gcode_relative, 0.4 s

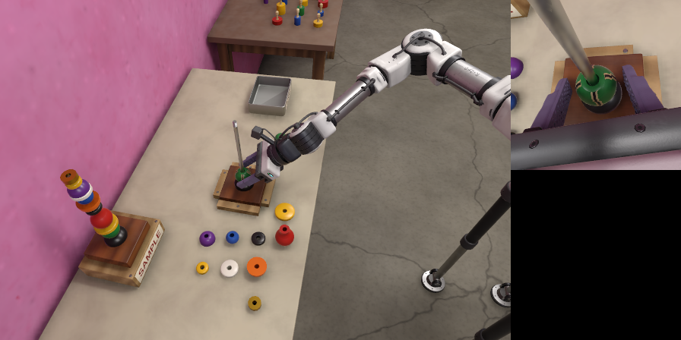R 879 -32 813, 75 12 -65, 15 -99 0, 62. Base. Camera 665 562 1612, 18 -60 -78, -98 -20 -7

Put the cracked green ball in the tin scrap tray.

G91 G1 X-0.2 Y0.3 Z-0.1 A0.0 B0.0 C0.0 S35.6
